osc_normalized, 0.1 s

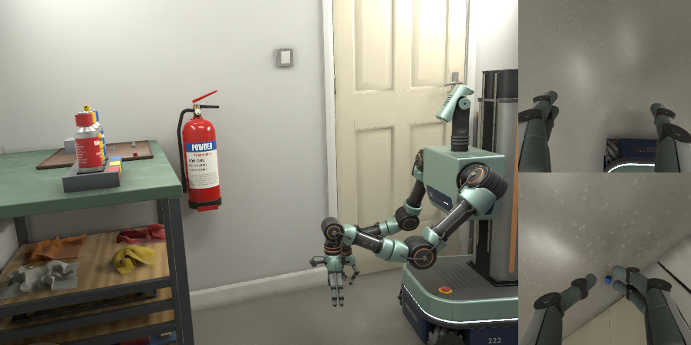R 402 -430 64, -11 -18 -98, 86 -52 0, 22, tips 0 -20 145, 12 19 147, -12 19 146. L 596 233 335, 0 0 -100, 0 -100 0, 126, tips 0 75 145, 12 -74 147, -12 -74 147. Base. Camera 834 1614 1058, 0 -98 -20, -100 1 -6

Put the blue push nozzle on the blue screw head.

[0.000, 0.000, 0.000, 0.000, 0.000, 0.000, 0.65, 0.000, 0.000, 0.000, 0.000, 0.000, 0.000, 0.000, 0.000, 0.000, 0.000, 0.000, 0.000, 0.000, 0.000, 0.000, -1.00, 0.000, 0.000, 0.000, 0.000, 0.000, 0.000, 0.000, 0.000, 0.000, 0.000, 0.000, 0.000]
